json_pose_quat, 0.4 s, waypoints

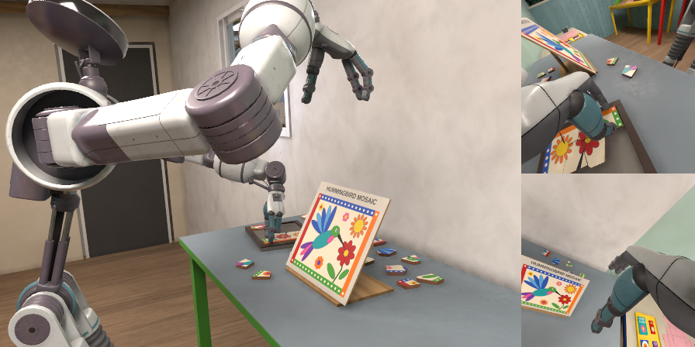R 649 -244 546, 0 0 -100, 100 0 0, 119, tips 21 -14 152, 30 130 154, 6 130 155. L 600 300 44, -22 1 -98, 2 100 1, 20, tips 21 -31 153, 22 -86 155, 9 -55 88. Base. Camera 221 -1223 538, 23 96 -16, 97 -24 -6
{"right": {"position": [0.649, -0.244, 0.546], "rotation": [0.001, -0.707, -0.707, -0.001], "gripper": 0.119, "thumb": [0.021, -0.014, 0.152], "index": [0.030, 0.130, 0.154], "middle": [0.006, 0.130, 0.155]}, "left": {"position": [0.600, 0.300, 0.044], "rotation": [0.108, -0.010, -0.994, -0.004], "gripper": 0.020, "thumb": [0.021, -0.031, 0.153], "index": [0.022, -0.086, 0.155], "middle": [0.009, -0.055, 0.088]}, "base": [0.000, 0.000, 0.000]}

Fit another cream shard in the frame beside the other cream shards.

{"right": {"position": [0.648, -0.244, 0.546]}, "left": {"position": [0.599, 0.300, 0.057], "gripper": 0.024, "thumb": [0.021, -0.027, 0.153], "index": [0.022, -0.089, 0.154], "middle": [0.009, -0.054, 0.093]}}
